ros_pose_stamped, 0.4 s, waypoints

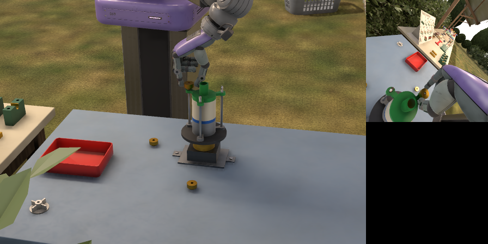R 546 360 1003, 0 1 -100, 24 -97 -1, 10, tips 15 27 122, 15 66 123, 7 36 86, -8 31 78, -18 32 70. Base. Camera 1735 777 1561, -83 -30 -47, -33 94 -2
pose: {position: {x: 0.5459, y: 0.3598, z: 1.0033}, orientation: {x: -0.993, y: -0.121, z: -0.002, w: 0.005}}
gripper: {position: 0.0095}
thumb: {thumb_x: 0.0150, thumb_y: 0.0266, thumb_z: 0.1217}
index: {index_x: 0.0152, index_y: 0.0662, index_z: 0.1226}
middle: {middle_x: 0.0067, middle_y: 0.0360, middle_z: 0.0861}
ring: {ring_x: -0.0084, ring_y: 0.0314, ring_z: 0.0782}
little: {little_x: -0.0183, little_y: 0.0324, little_z: 0.0701}
base: {forward: 0.0000, left: 0.0000, turn_left: 0.000}

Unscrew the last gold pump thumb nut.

pose: {position: {x: 0.5456, y: 0.3595, z: 1.0034}, orientation: {x: -0.976, y: -0.218, z: 0.002, w: 0.002}}
gripper: {position: 0.0077}
thumb: {thumb_x: 0.0151, thumb_y: 0.0277, thumb_z: 0.1219}
index: {index_x: 0.0152, index_y: 0.0681, index_z: 0.1226}
middle: {middle_x: 0.0057, middle_y: 0.0360, middle_z: 0.0872}
ring: {ring_x: -0.0094, ring_y: 0.0314, ring_z: 0.0782}
little: {little_x: -0.0183, little_y: 0.0324, little_z: 0.0711}
base: {forward: 0.0001, left: -0.0001, turn_left: 0.000}
